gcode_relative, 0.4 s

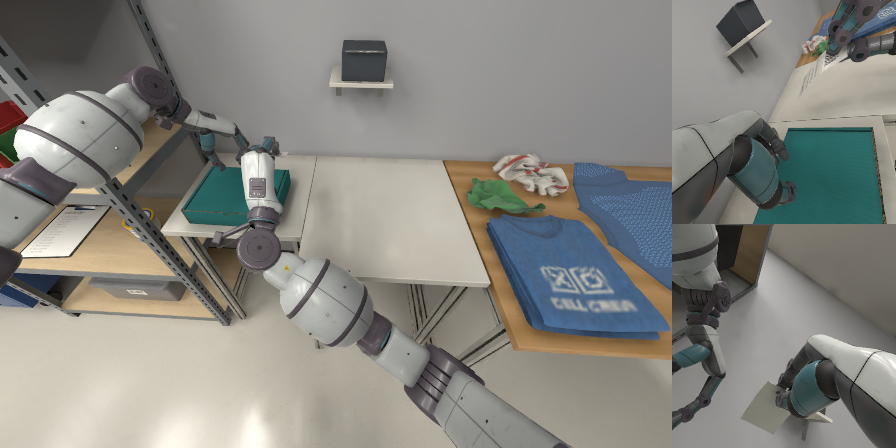R 747 163 243, 97 -4 -22, 22 -1 98, 0, tips 22 50 153, 30 65 154, 6 67 154. L 862 320 148, 0 0 -100, -58 81 0, 37, tips 21 -29 154, 30 -86 154, 6 -87 154. Base. Head 0 48. Camera 217 0 584, 67 0 -74, 0 -100 0

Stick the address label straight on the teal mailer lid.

T1 G91 G1 X-4.3 Y20.5 Z-27.6 A0.0 B1.7 C0.3 S0.5
T2 G91 G1 X0.0 Y0.0 Z0.0 A0.0 B0.0 C0.0 S36.6
